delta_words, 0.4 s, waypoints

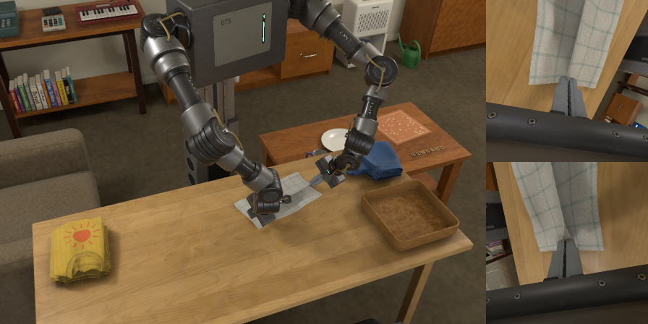R 50 1215 1181, -11 81 57, 50 54 -67, 2. L 266 1215 1338, -52 81 27, -51 -55 67, 2. Base. Camera 2037, 0 64 77, 100 0 0

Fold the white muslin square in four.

R right 4 down 5 near 6 tipaway 0 close 2 L right 4 down 5 near 6 tipleft 1 close 2 B500500500
